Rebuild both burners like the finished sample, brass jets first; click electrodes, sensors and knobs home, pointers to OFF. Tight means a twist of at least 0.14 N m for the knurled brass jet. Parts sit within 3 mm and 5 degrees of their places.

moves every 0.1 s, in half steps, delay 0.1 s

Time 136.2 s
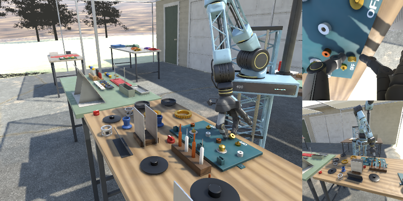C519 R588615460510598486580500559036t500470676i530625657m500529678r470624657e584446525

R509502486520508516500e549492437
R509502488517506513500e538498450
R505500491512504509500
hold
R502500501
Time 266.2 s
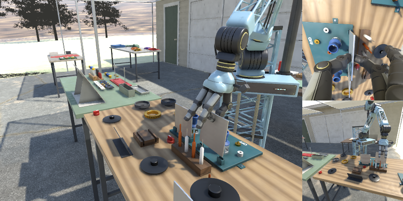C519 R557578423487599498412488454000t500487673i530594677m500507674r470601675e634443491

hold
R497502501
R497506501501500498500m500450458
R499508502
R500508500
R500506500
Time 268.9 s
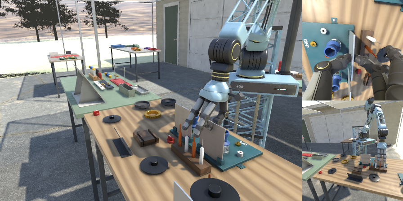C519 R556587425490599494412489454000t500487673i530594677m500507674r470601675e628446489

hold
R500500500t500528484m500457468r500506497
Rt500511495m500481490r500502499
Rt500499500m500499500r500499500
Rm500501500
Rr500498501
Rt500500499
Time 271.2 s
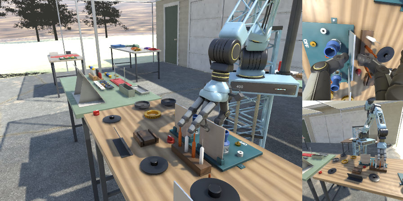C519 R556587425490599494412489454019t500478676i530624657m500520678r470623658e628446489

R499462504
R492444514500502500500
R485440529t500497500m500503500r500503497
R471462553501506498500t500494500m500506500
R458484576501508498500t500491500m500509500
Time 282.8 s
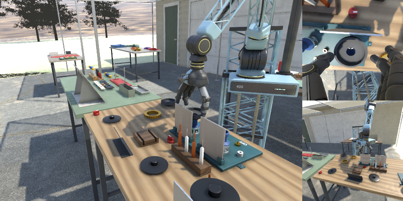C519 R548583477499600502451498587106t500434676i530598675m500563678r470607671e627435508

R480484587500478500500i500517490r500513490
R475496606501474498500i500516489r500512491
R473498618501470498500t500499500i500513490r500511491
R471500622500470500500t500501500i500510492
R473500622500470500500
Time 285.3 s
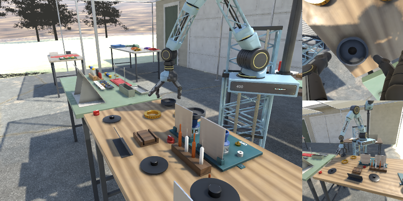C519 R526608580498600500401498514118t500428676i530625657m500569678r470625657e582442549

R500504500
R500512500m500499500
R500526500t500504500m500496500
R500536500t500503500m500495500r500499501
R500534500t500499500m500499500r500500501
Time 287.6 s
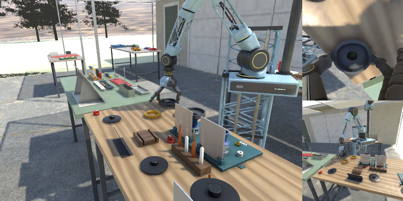C519 R526617580498600500401498515096t500439676i530617663m500558678r470614666e575447551

Ri500492505r500494504
Ri500492505
R500488500i500492505r500494503
R501470498i500492505
R506438483499492502500i500493504r500496502
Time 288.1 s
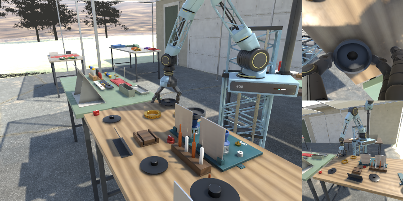C519 R526616580498600500401498515096t500439676i530605671m500558678r470606671e576446551

R513406464499484502500r500494503
R519390439502474501500
R526390414503464499500
R531396394501456498500i500498501r500496501
R537400384501450498500
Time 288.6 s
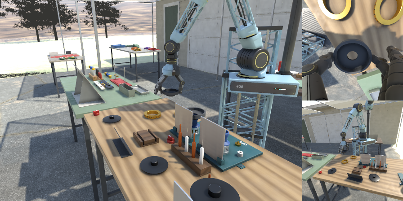C519 R530593567497600500400497496095t500439676i530599675m500558678r470598675e600433545

R539420380501448498500
R538450377499446497500
R536476377499446497500
R537490375498448499500
R539496374498448499500
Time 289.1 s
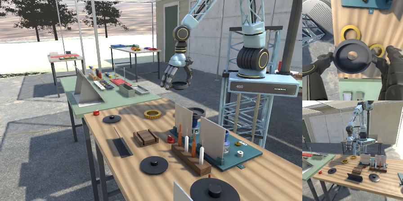C519 R539576535498600499414498449096t500439676i530597676m500558678r470595676e622425546

R540498376498448499500
R538498377498448499500
R538498377500446500500
R538498376501446498500
R540498376499448497500
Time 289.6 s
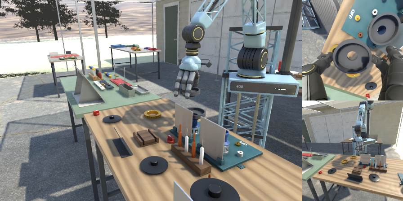C519 R550575502498600499448498414096t500439676i530597676m500558678r470595676e625426539

R538498377498448499500
R540498378498448499500
R540498378498448499500
R538498377498448499500
R538496377498448499500
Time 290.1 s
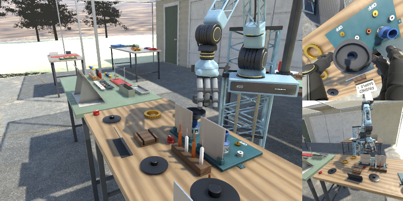C519 R560576468500600499496499400096t500439676i530597676m500558678r470595676e622429527

R538498377498450499500
R535504391498454499500
R530514409498460499500
R520532437498472499500
R510550463498484499500
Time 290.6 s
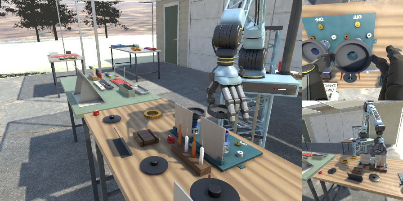C519 R569577438500600500540500408096t500439676i530597676m500558678r470595676e618435513

R506550485
R501534496
R499516502497500501500
hold
hold
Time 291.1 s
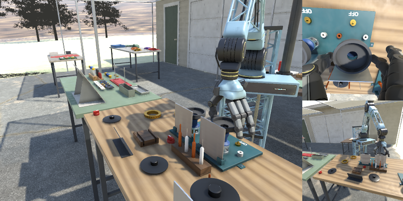C519 R571588432500600499547499412096t500439676i530597676m500558678r470595676e613440505

hold
hold
R501500503
R501502503498500499500
R502502501
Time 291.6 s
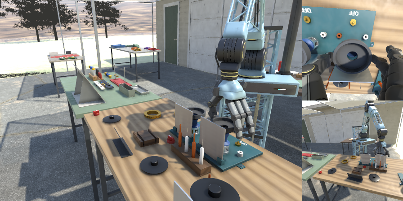C519 R571588433500600499547499412096t500439676i530597676m500558678r470595676e613440506

R500502500498500499500
R500504500
R499506502
R499506502
R500506500
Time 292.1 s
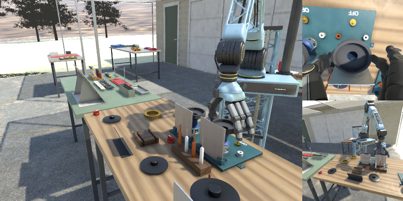C519 R571590433501600497547497412096t500439676i530597676m500558678r470595676e612440505

R500506500
R500506500
R502506501
R502506501
R500496500
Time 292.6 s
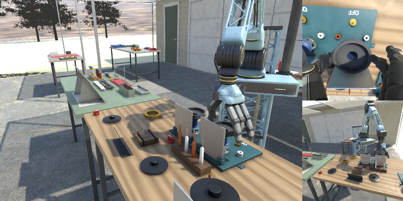C519 R571593433501600497547497412096t500439676i530597676m500558678r470595676e611441504

hold
R500498500
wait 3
Rt500518499m500471497
R499502502t500508500m500488500
Rt500499500m500500501
R500498500m500501500
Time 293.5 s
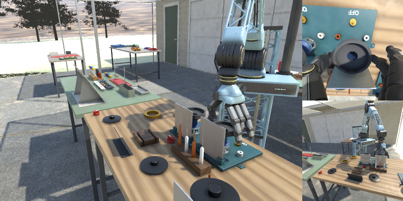C519 R571593433501600497547497412096t500439676i530597676m500558678r470595676e611441504

R502484501t500499500
R501470503m500500499
R497456514500498500500t500497501i500502499m500502500r500502499
R491452531500494500500t500495501m500504500
R483468556500488500500t500493500i500512493m500507500r500513494
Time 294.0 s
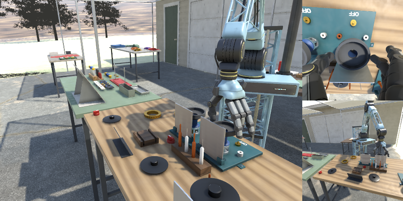C519 R571587434501600497547497412101t500436676i530597676m500560678r470595675e613439508

R479488580501484498500t500493500i500516490m500508500r500516491
R472498596501480498500t500494499i500520487r500520488
R469500610500476500500i500515489r500515489
R469498617502476501500i500510492r500512491
R469498617502476501500t500500499i500505496r500507494
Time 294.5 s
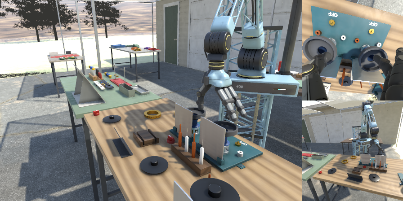C519 R564583456501600497561497421118t500428676i530619662m500569678r470617663e614433523

R468500614502476501500t500502500
R470500615502476501500i500505496r500502498
R470500615503476499500
R468502614503476499500r500501499
R468506614502476501500i500501499
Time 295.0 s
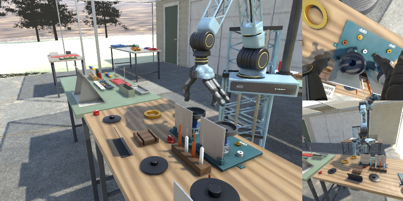C519 R557583488502600498578497437118t500428676i530624658m500569678r470624657e616428538

R470516615502476501500
R468536614502478501500
R468556612502478501500
R471572598502480501500
R479580580501484503500
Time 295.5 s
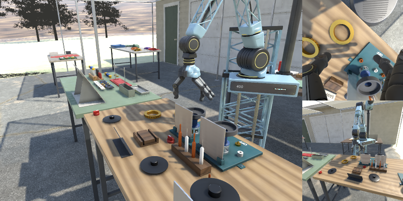C519 R548590519502600498590497456118t500428676i530623659m500569678r470624657e610429547

R487580553501488503500
R492570531502494501500
R495548513502498501500
R499528502
R501512498
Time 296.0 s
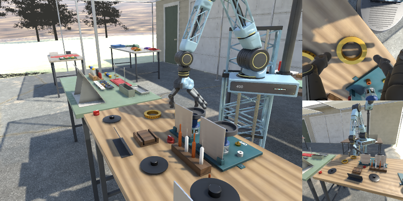C519 R545610533502600499594498465118t500428676i530623659m500569678r470624657e591437548

hold
hold
hold
R500506500
R499514502t500502500m500498500
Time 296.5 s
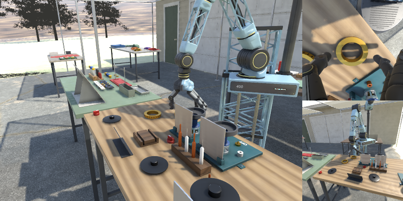C519 R545611532501600499594498465118t500428676i530623659m500569678r470624657e591437548

R499526502t500505500m500496500
R500534500t500504500i500501499m500493501r500499501
R500530500t500500499i500502498m500499500r500501500
R500518500t500501500m500499500
R502508501t500504500i500501499m500492500r500498502
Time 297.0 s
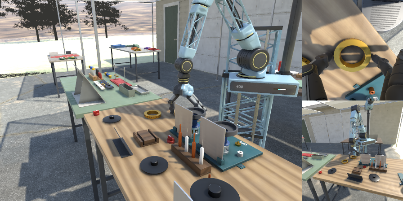C519 R545618533502600499594498465111t500431676i530623659m500565678r470625657e584441546

Rt500501500i500502498m500499500r500499500
Rt500501500i500503497m500501500
Rt500501500i500503497m500499500r500501499
Rt500504500m500496500
Rt500505500
Rt500505500m500496500
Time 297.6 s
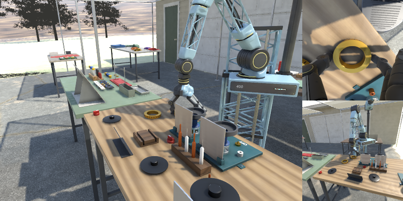C519 R545619533501600499594498465102t500435676i530621660m500560678r470625657e583442546

Rt500499500m500500499
Rt500505501i500502498m500491500r500498502
Rt500511501i500498501m500482500r500493506
Rt500516500i500494504m500476499r500493506
Ri500493505r500492506
Rt500517499i500495503m500475498r500492506
Ri500498501r500492506
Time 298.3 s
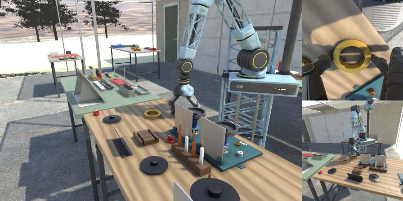C519 R545619533501600499594498465097t500437676i530609669m500558678r470616664e583442546

Ri500501499r500492505
Ri500503498r500492505
R500496500r500492505
R500482500r500492505
R499460497r500492504
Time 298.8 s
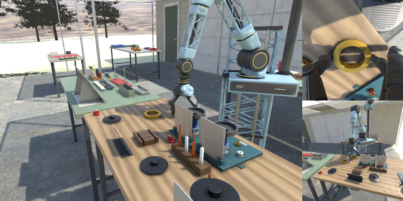C519 R545618533502600499594498465097t500437676i530604673m500558678r470604672e583442546

R502426484500502500500e570460501
R503398463500506500500
R507386430500510500500i500503498r500496501
R508388405500514500500
R510404384500518500500
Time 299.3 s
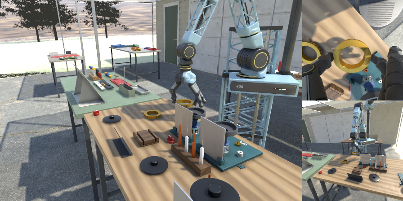C519 R546595522501600499592499460097t500437676i530605672m500558678r470595676e603431546

R512424372501518498500
R513456368501518498500
R511482369498520499500
R510496382498518499500
R510500399498514499500
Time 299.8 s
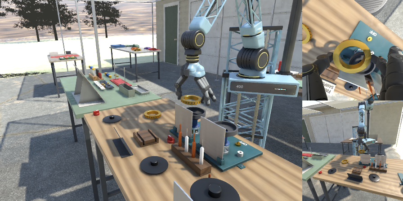C519 R549581485502600499582498442097t500437676i530605672m500558678r470594676e612430535

R507502426497510501500
R504502455497506501500
R501508481
R500514496
R499510502500500500500
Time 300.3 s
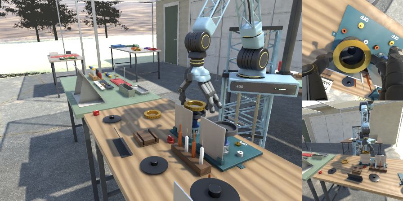C519 R549583473501600499579498438097t500437676i530605672m500558678r470594676e610432529

hold
hold
hold
R500498500
R500500500498500499500
R500502500499500497500
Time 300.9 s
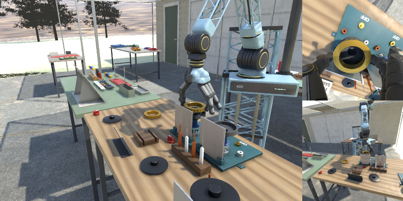C519 R549584473501600499579498438097t500437676i530605672m500558678r470594676e609433528

R497504501
R497504501499500497500
R500506500
R502508501
R502510501
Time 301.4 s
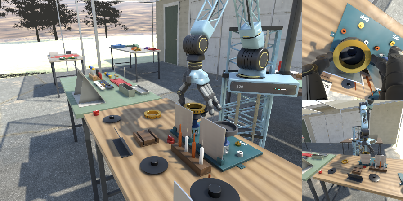C519 R549586473503600498578496438097t500437676i530605672m500558678r470594676e607434528

R500508500
R500508500
R500508500
R500496500
hold
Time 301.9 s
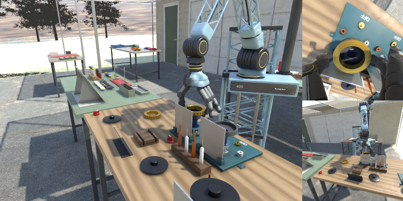C519 R549588473503600498579496438097t500438676i530605672m500558678r470594676e605434527

R500498500
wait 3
R500498500t500513501m500480499
R500502500t500505500i500501499m500492500
Rt500499500i500501500m500501500
R502498501i500501500
R501484503t500499500
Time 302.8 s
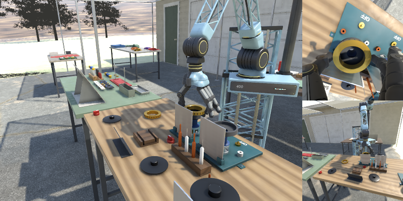C519 R549588473503600498579496438100t500436676i530604673m500560678r470594676e605434527

R499470504m500501500
R489462513t500496501i500502499m500503500r500504498
R477466526t500494501i500507495m500505500r500510495
R459480547t500492500i500512491m500508500r500515492
R445494567t500493500i500513490m500507500r500521488
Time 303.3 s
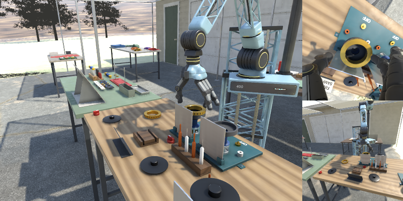C519 R546580477503600497579496438109t500431676i530608670m500563678r470600673e609432531

R431500581i500512491r500515491
R424500589t500498500i500509493r500512492
R421500590501502503500i500506495r500508493
R423502591t500502500r500506495
R423510591t500502500
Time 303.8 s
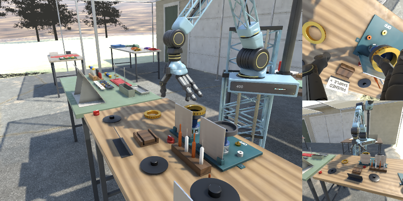C519 R527580500503600498578496438119t500426676i530624658m500569678r470621660e602433538

R422524593i500501499r500505496
R422546593501500503500
R424564589r500502498
R434578578
R446586565
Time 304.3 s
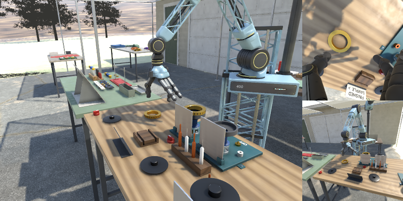C519 R506592525502600498578497438118t500427676i530623658m500569678r470625657e587440545

R462582543501500503500
R480570525i500502498
R493548508
R500528500
R501512498
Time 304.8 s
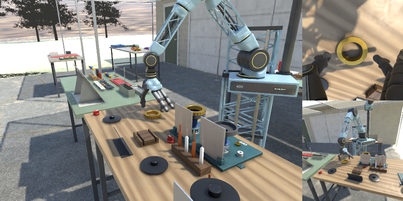C519 R499610534502600498578498438118t500428676i530623659m500569678r470625657e570451548

hold
hold
hold
R502506501
R500516500t500502500i500502498m500499500
R500526500t500505500m500496500
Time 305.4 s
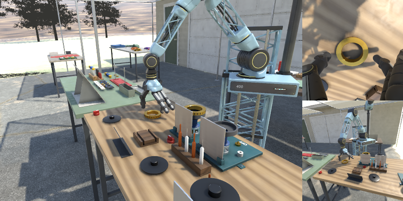C519 R499611534501600498578498438118t500428676i530623659m500569678r470625657e569452547

R500532500t500504500i500501499m500494500r500499501
R500528500t500500499i500502498m500499500r500499500
R500518500t500502500i500503497m500499500r500499500
R501508498t500503500i500502498m500492500r500499501
Rt500501500i500503497m500499500r500501499
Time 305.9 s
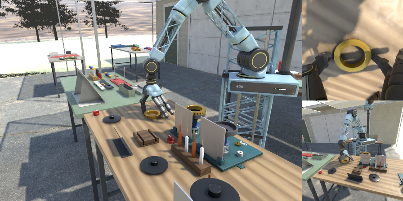C519 R499618534501600498578498438111t500431676i530621660m500565678r470623658e565456547

Rt500502500m500499500
Rt500501500m500499500
Rt500504500m500496500
Rt500505500m500495500r500501500
Rt500505500m500495500
Rt500501500m500501500
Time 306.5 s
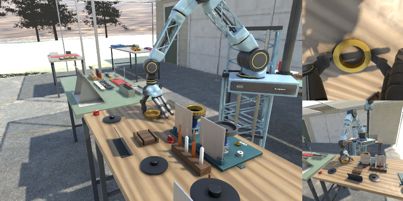C519 R499618534501600498578498438102t500435676i530621661m500560678r470625656e565456547

Rt500504500i500503497m500491500r500498502
Rt500510500i500499501m500482499r500494505
Rt500516500i500495504m500474498r500491508
Ri500493505m500476498r500492507
Rt500518500i500492506m500474498r500492506
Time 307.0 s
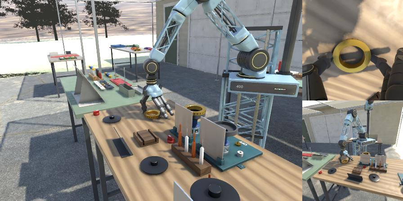C519 R499618534501600498578498438098t500437676i530617664m500558678r470619662e565456547

Ri500492505r500492506
Ri500492505r500494504
Rt500517500i500493504r500498501
R500498500i500493504
R500484500i500493504
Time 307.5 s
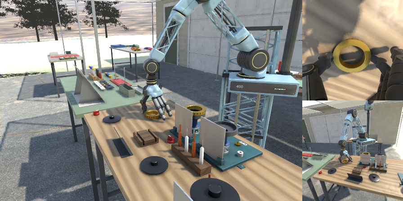C519 R499618534501600499578498438098t500437676i530605671m500558678r470605672e565456547

R503462497
R513430483i500496502r500504497e548460490
R526402465
R544390440
R557388421i500498501
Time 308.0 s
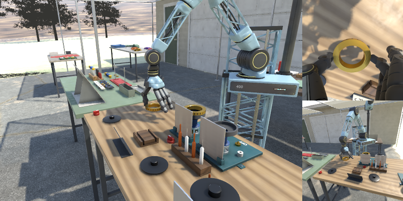C519 R503602529501600498578498438098t500437676i530598675m500558678r470602674e574448545

R568390406
R572394399
R575410398
R575430398
R573460397
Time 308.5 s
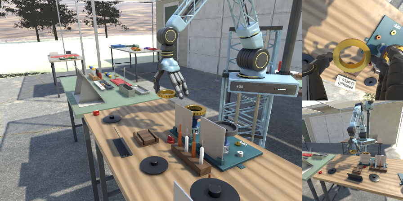C519 R521576503500600498578499438098t500437676i530597676m500558678r470601674e600434540

R573484397
R573496397
R575498398
R575496398
R575498398
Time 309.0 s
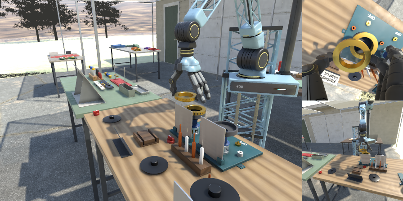C519 R541572475501600499578498438098t500437676i530597676m500558678r470601674e610431533

R572498399
R574498400
R574498400
R571500403
R562506414
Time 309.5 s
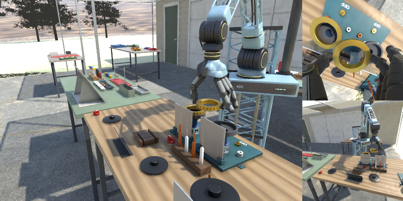C519 R561573447501600499578498438098t500437676i530597676m500558678r470601674e614433523

R552518430
R535536453
R519548473
R506542489
R500528500
